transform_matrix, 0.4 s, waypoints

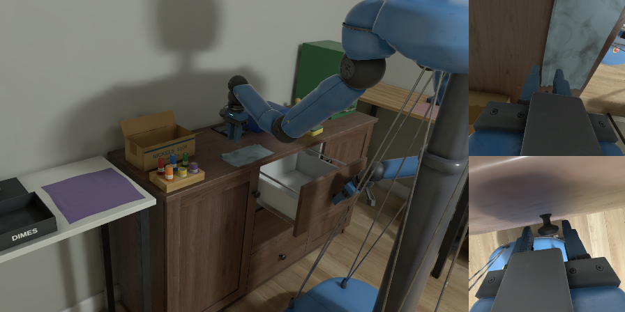R 270 -177 659, 55 -1 -84, -1 -100 0, 50. L 633 113 873, 0 0 -100, -100 -4 0, 26. Base. Camera -430 1144 1511, 64 -63 -44, -67 -74 7
right matrix: 0.837 -0.008 0.546 0.270 -0.006 -1.000 -0.006 -0.177 0.546 0.002 -0.838 0.659; gripper: 0.050
left matrix: 0.040 -0.999 0.002 0.633 -0.999 -0.040 -0.002 0.113 0.002 -0.002 -1.000 0.873; gripper: 0.026
base: 0.000 0.000 0.000

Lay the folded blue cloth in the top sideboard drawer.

right matrix: 0.840 0.002 0.542 0.262 0.003 -1.000 0.000 -0.177 0.542 0.001 -0.840 0.676
left matrix: 0.040 -0.999 0.001 0.633 -0.999 -0.040 -0.002 0.127 0.002 -0.001 -1.000 0.863; gripper: 0.030
